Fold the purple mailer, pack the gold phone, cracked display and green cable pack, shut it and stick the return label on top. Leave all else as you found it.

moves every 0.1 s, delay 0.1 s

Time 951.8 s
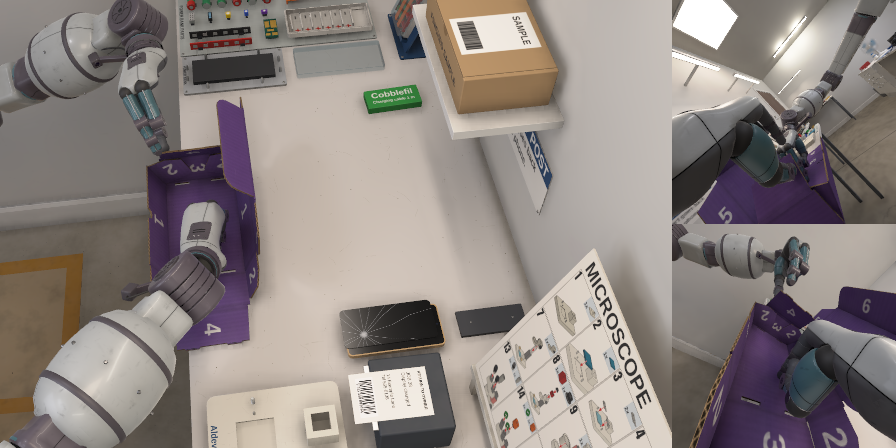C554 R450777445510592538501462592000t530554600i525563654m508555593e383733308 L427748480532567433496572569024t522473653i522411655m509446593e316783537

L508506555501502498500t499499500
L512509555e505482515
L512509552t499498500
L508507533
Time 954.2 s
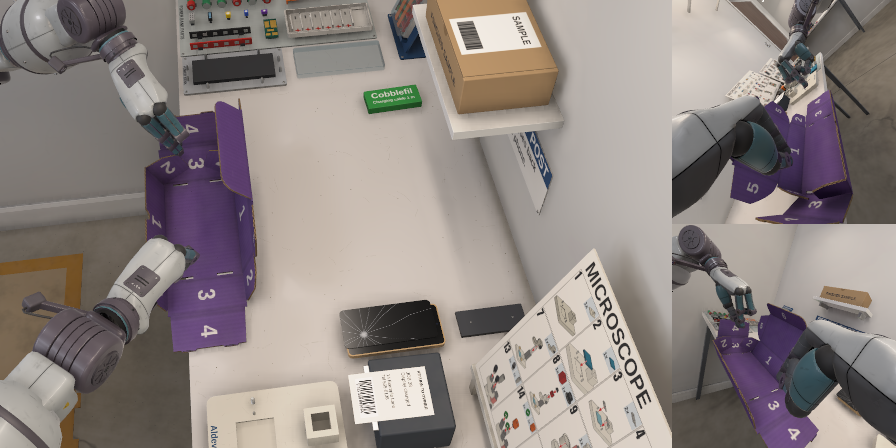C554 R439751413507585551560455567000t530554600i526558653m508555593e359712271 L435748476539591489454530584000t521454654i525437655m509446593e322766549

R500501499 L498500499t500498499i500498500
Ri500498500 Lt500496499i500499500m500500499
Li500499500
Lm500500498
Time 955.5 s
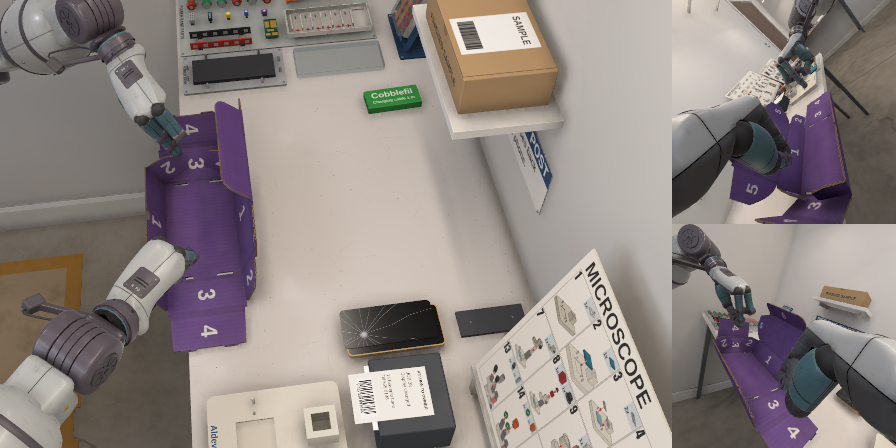C554 R439751413507586551559455567000t530554600i526560653m508555593e358719271 L435748475539591489454530584000t521453653i526436655m509446591e322766549

Ri499500500e497522504 Lm500500497
Ri500499500e497524505 Lm500500497
Ri500499500e497524506 Lt501497499
Re497524507 Lm500500498
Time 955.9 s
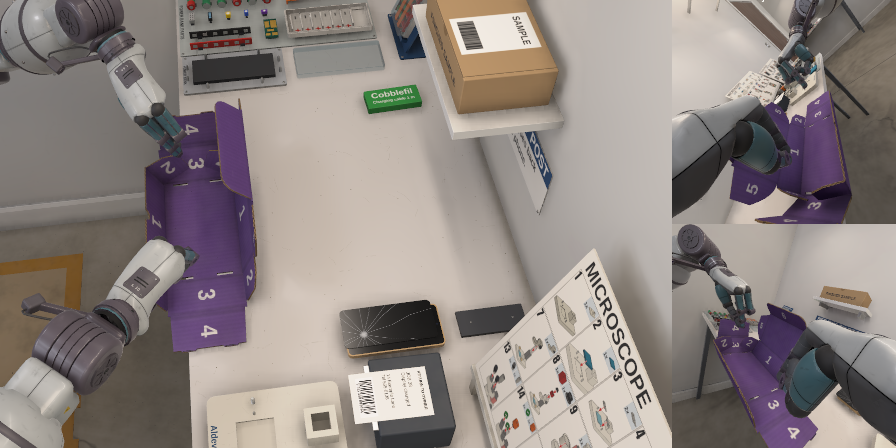C554 R439751413507585552559455567000t530554600i526560654m508555593e356729273 L434748475539591489454530584000t521451653i525435655m509446587e322766549

Re497525508
Re496526508
Re497526510
Re497526511
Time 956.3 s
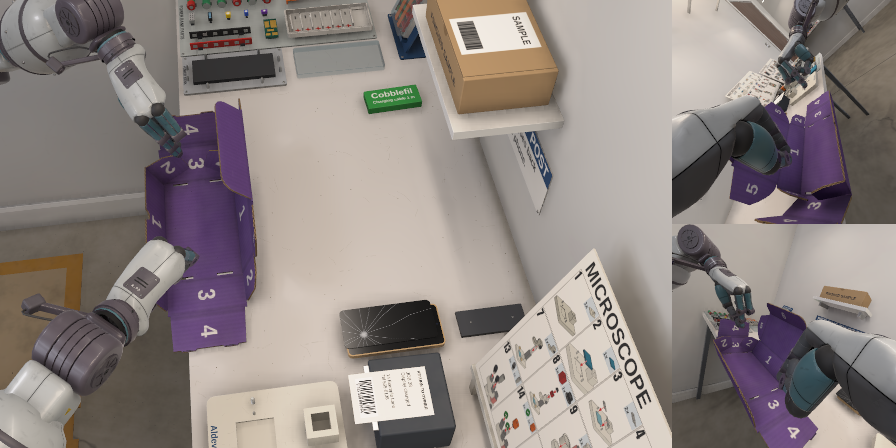C554 R439751413507585552560455567000t530554600i526560654m508555593e355739276 L434748475539591489454530584000t521451653i525435655m509446586e322766549

Re497527513
R500501500e496527514 Lt500498499
Re497522512
hold
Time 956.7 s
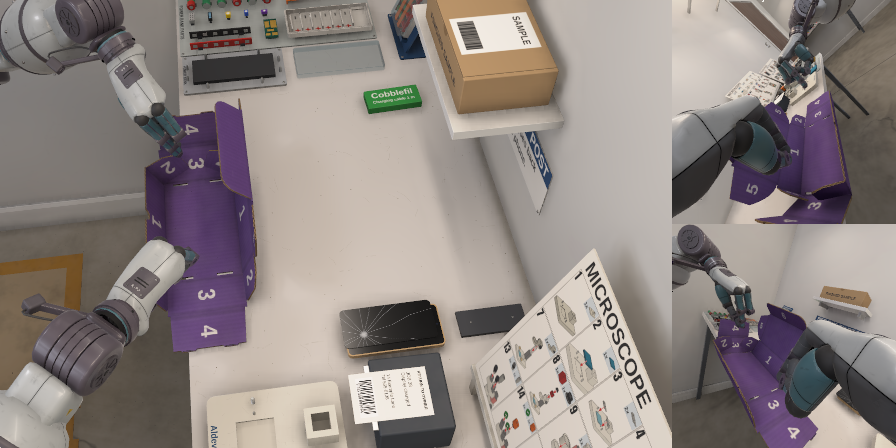C554 R439751413507585552560455566000t530554600i526560654m508555593e353751281 L434748475539591489454530584000t521452653i525435655m509446586e322766549

hold
hold
hold
Rt499501501i500502501
Rt497499517i498522504m500503508
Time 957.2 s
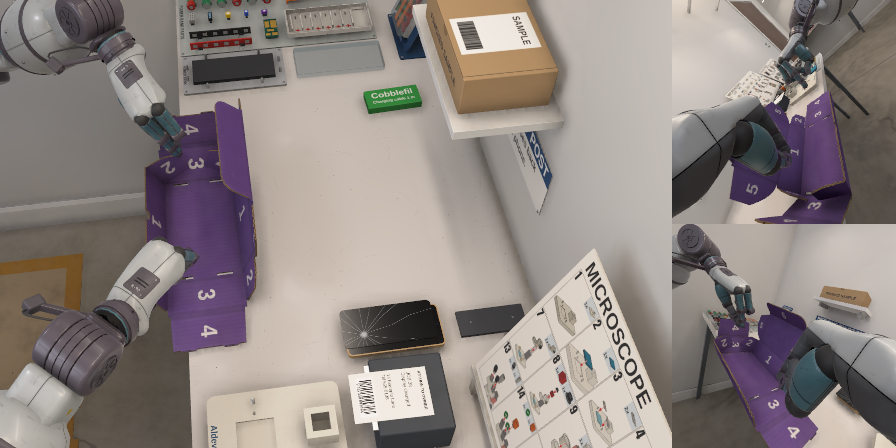C554 R439751413507585552560455567000t530554600i526560654m508555593e353753283 L434748475539591489454530584000t521452653i525435655m509446586e322766549

Rt495480543i496556502m498522533 Li501502499
Rt495445549i502583486m497566546
Rt495412521i506580473m498589530
Rt496419492i507545478m500584506
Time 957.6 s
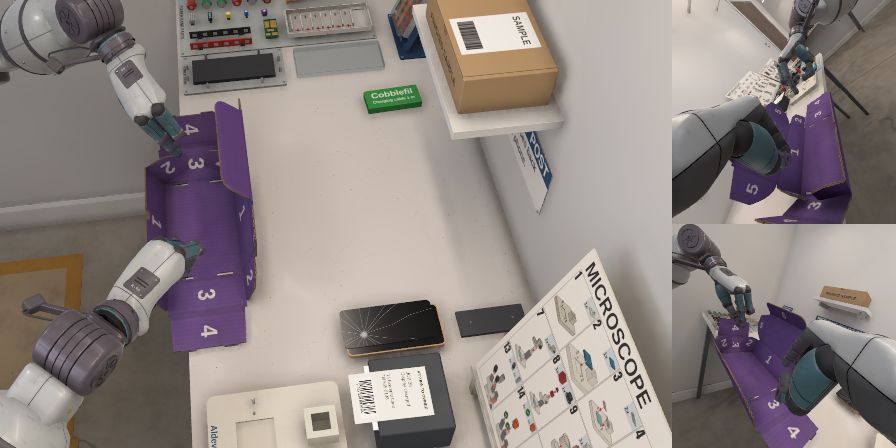C554 R439751413507585552560455567035t525537640i523611656m506575626e353753283 L434748475539591489454530584000t521452653i526435655m509446586e322766549

Rt496451481i504516488
Rt499482486i501506494m500521493
Rm500506497
Rt501498497
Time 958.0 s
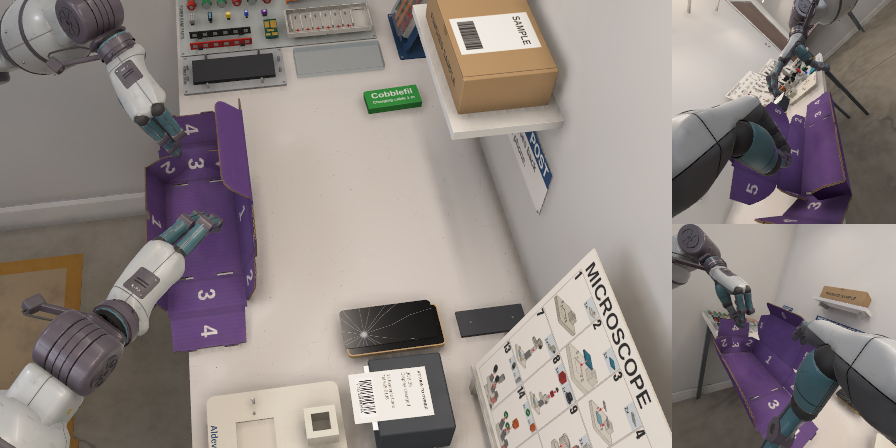C554 R439751413507585552560455567119t521458633i530656634m506658633e353753283 L434748475539591489454530584000t521452653i526435655m509446586e322766549

R501502498501502503500 L501505497501500501500
R505506494507508511500 L504518486503498501500
R510509490512514518500 L509531478504497502500
R512512487513516521500 L516538479501496505500
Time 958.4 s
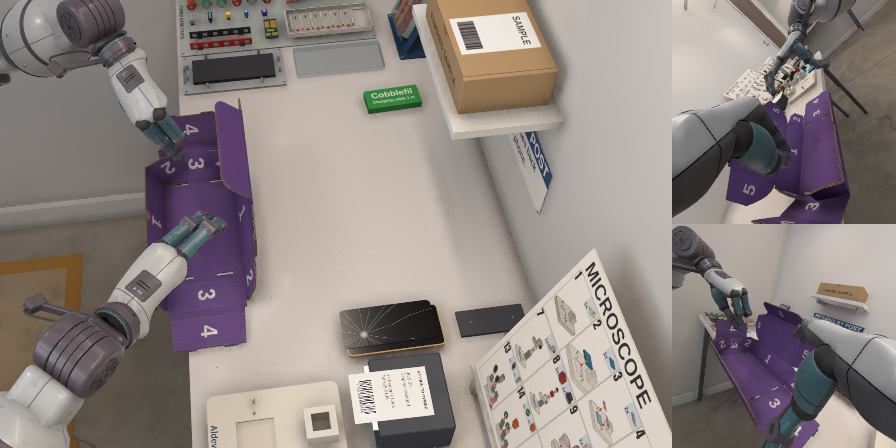C554 R440752412504584555566457562119t522456631i530660630m506660631e352754282 L435751473538592491453528584000t521452653i526435655m509446586e323767548

R512511487512516522500 L521538486499495507500
R511511489512516523500 L520535492498496507500
R511512490512516523500 L516530495498497506500
R512517491511514523500 L509524497499498505500i500503499
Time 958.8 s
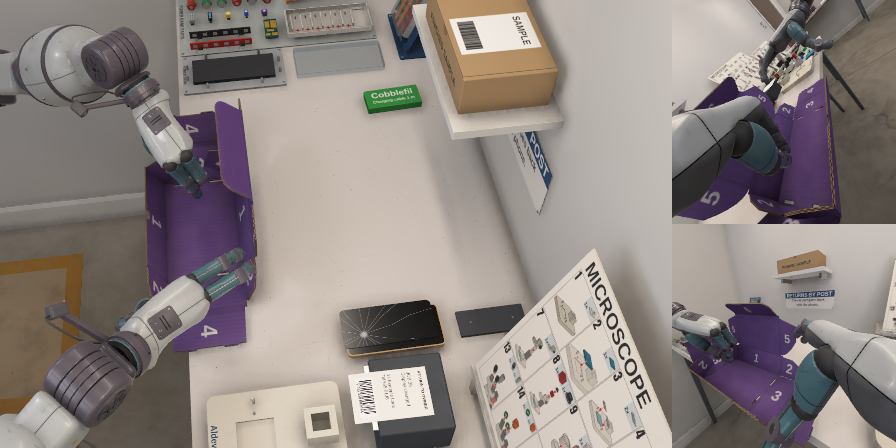C554 R444756408492571570589474536119t522456631i530660630m506660631e347758281 L442767467530595493446523581000t521452653i526435655m509446586e327772541

R513524495510512521500 L504519499499499503500
R516536504509508515500 L502517501499500502500
R515539510507504508500 L502515501500500502500
R508525508 L502509500t501497499i501504499
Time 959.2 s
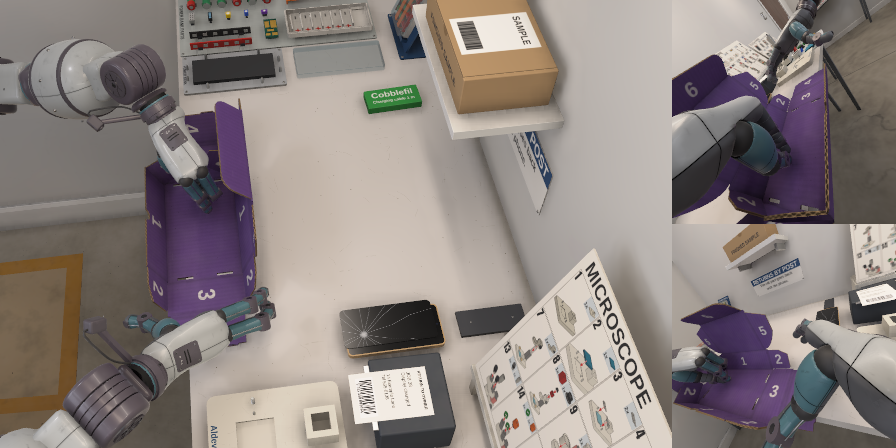C554 R450766406486556582598498518119t522456631i530660630m506660631e346764285 L445776466525596492443522579000t521451653i526435655m509446586e328774538

R503508502 L501509500t502486495i503516494
Lt503476490i505527488m500499498
Lt504473487i505530485m500500497
L502508499t504475488i505528486m500500496
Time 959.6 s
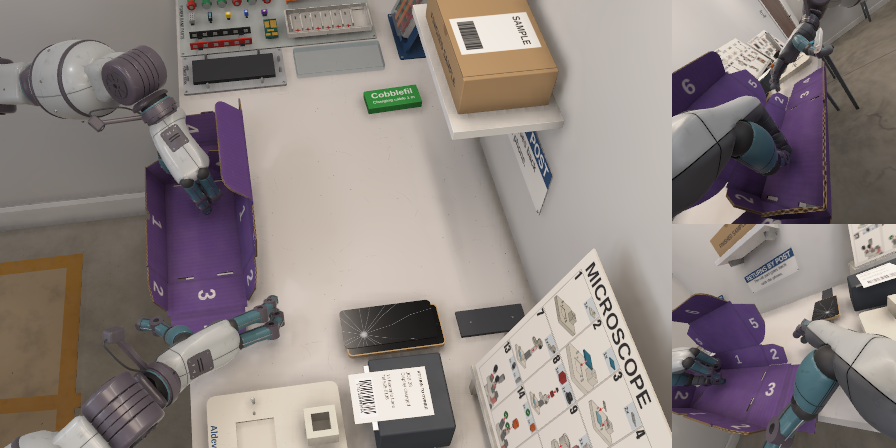C554 R451772408486553583599500517119t522456631i530660630m506660631e345768288 L444777466524597492443521579000t521449652i527436655m509446585e328774538

Lt504482492i505520491m500500496
R502502501 Lt503490496i504513495m500500496
R503502502 Lt502498498i503505498m500500497
Lt502504500i502498501m500499497
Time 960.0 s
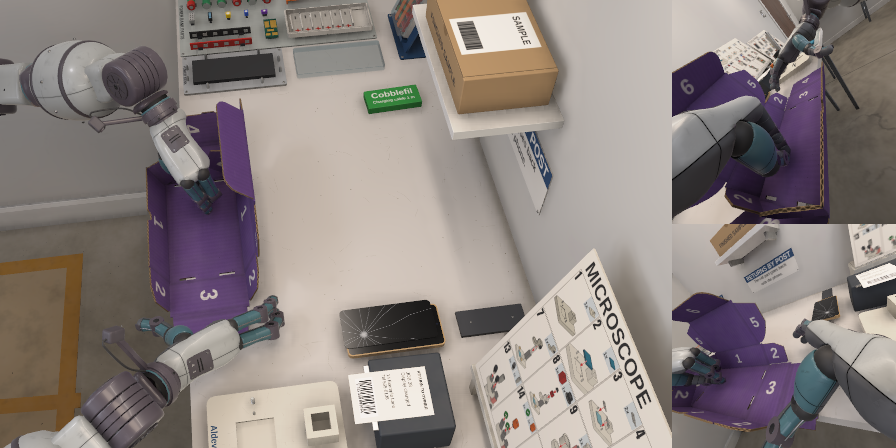C554 R452772408486553583599500517119t522456631i530660630m506660631e345768288 L445777466524597492443521579000t519448651i525436654m509445580e328774538

Lt502498498i501505498m500499500
Lt503485494i502518492m500500502
Lt504475490i504529486m500500502
R497505506 Lt504475490
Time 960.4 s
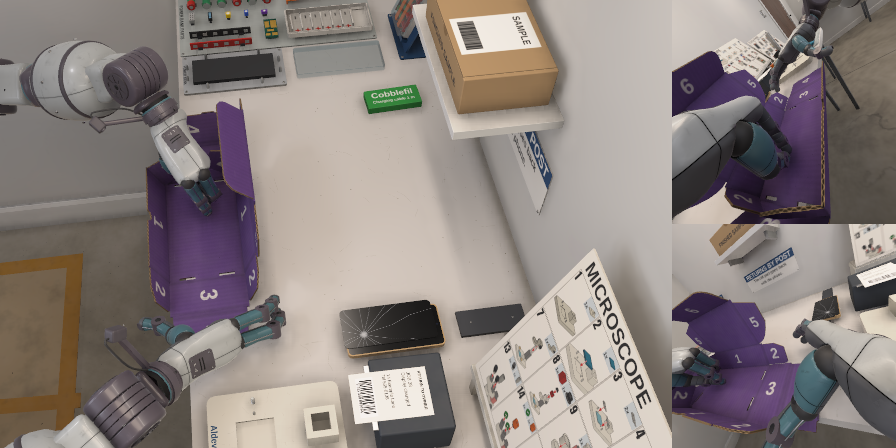C554 R452772409486553583599500517119t522456631i530660630m506660631e346768288 L445777466524597492443521579000t520449649i530437654m509445579e328774538

R492511514 Li498522489m500499499
R492511519 Lt510479492i504523488
R496507518 Lt511479492i505524488
R499503512
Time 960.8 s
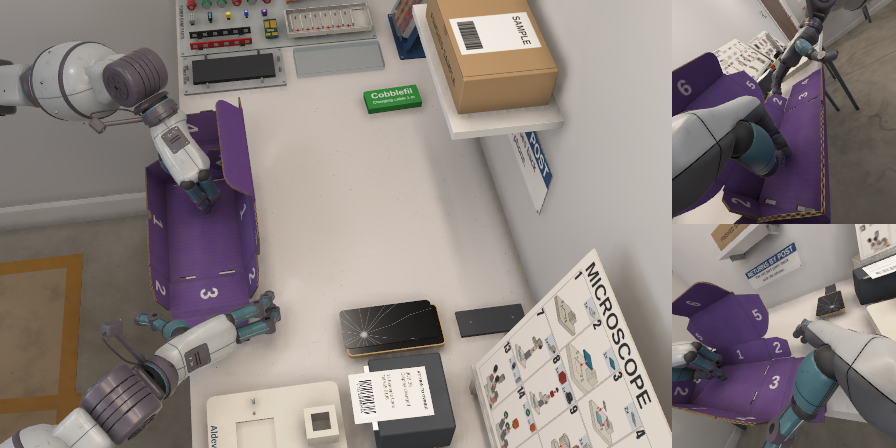C554 R449775413486553583599500517119t522456631i530660630m506660631e345770290 L445777466524597492443521579000t513444648i526441653m509444579e328774538

Lt511478492
Lt511482493i505520490m500499498
L501501500500500500500t509489496i504513494m500499497
Lt508497499i503506498m500499497
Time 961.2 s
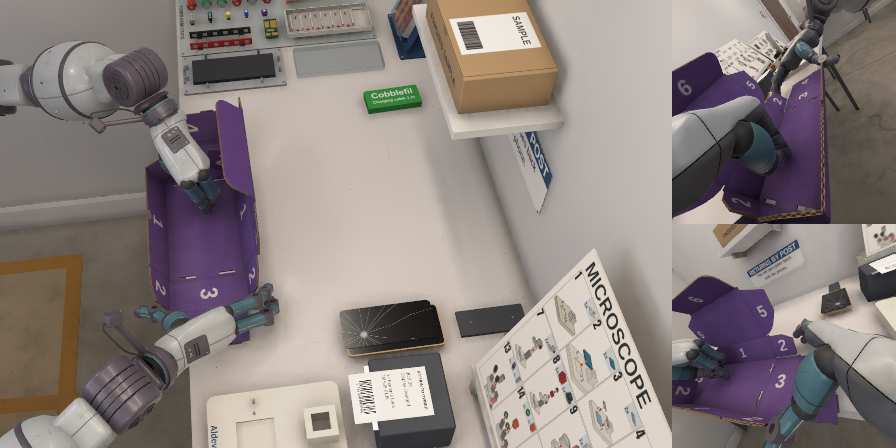C554 R449775416486553583599500517119t522456631i530660630m506660631e346771292 L445777466524597492443521579000t513444649i526441653m509444579e328774538

Lt507505502i500498501m500499497
Lt503510503i495489504m500501500
Lm500502504
Lt505508503i500492503m500502507
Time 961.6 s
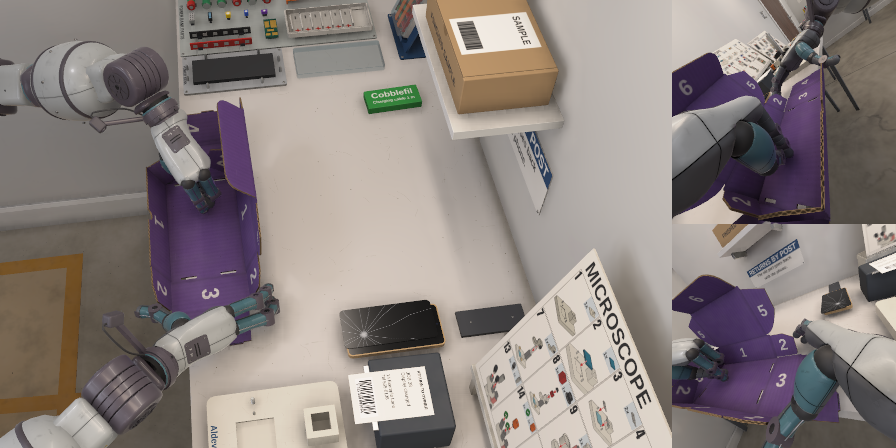C554 R449776417486553583599500517119t522456631i530660630m506660631e346771292 L445777466524597491443521579000t514443648i529444652m509443575e328774538

Lt505507503m500501507
R500500501 L501504501t505507502i501492503m500501505
R499498501 L502507502t504507502
L502507503t504507502m500500502
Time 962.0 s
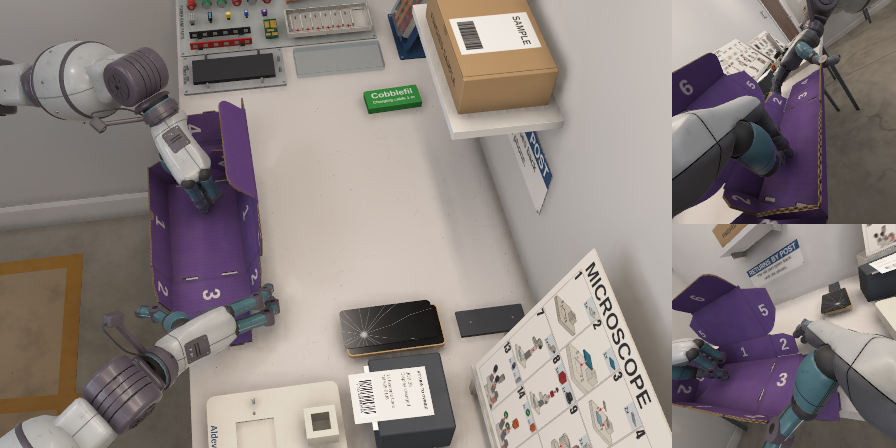C554 R449776417486553583599500517119t522456631i530660630m506660631e346771292 L445777466524597491443521579000t514445648i529443653m509445583e328774538

Lt504506502i501492503
R501501501501500500500 Lt503504501m500500501
hold
Lt504493498i501503499m500500501
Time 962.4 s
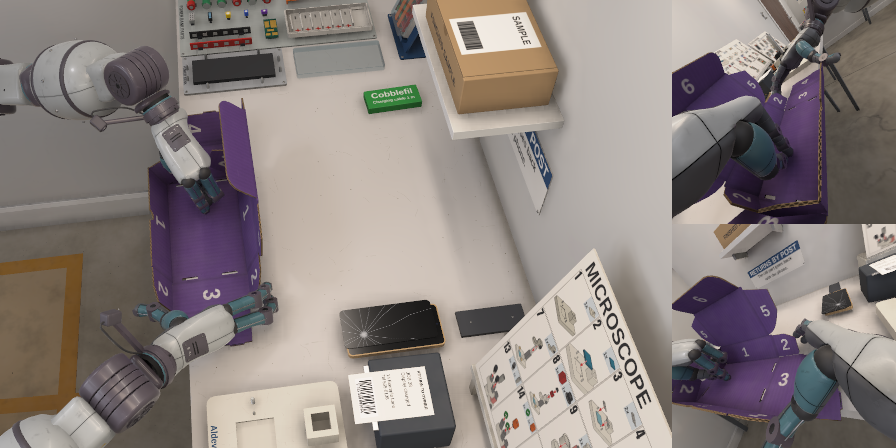C554 R449775417486553584599500517119t522456631i530660630m506660631e346771292 L445777467524597491443522579000t515450649i530441654m509445585e328774538

Rt500501500i500498501m500499501 Lt505482494i500516492m500500499
Rt500505504i500495505m500496505 Lt507473490i503524487m500500497
R501500501t500507508i500492508m500492508 L501507500m500500496
R501499502t500510510i500492508m500490510 Lm500500496
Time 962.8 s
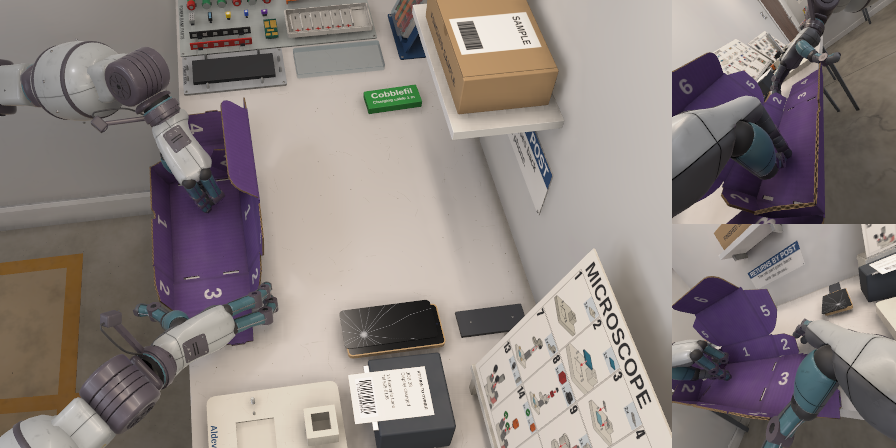C554 R449775417486553584599500517119t522457631i530659631m506659633e346772292 L445778466524597491443522579000t513447649i526443653m509445584e328774538

Rt500511508i500502497m500489509 Li505520489m500499497
R500499502t500512507m500489508 Lt511483493i504515492m500499497
Rm500488508 Lt511483494
R501499502t500504503m500488508
